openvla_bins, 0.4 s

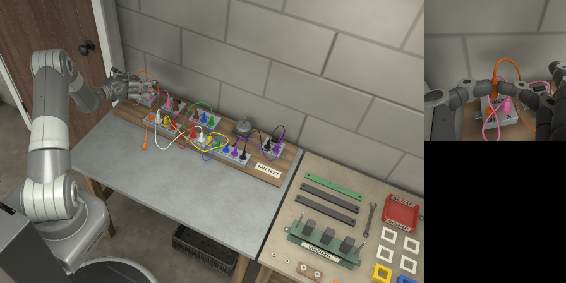R -334 -283 1676, 60 -42 68, 77 53 -36, 5, tips 0 -17 158, 30 95 177, 0 12 160, -30 95 176. Base. Camera 1289, 6 -64 -77

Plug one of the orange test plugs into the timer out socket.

127 148 158 131 136 129 0 128 128 128 128 128 128 128 128 128 128 128 128 128 128 128
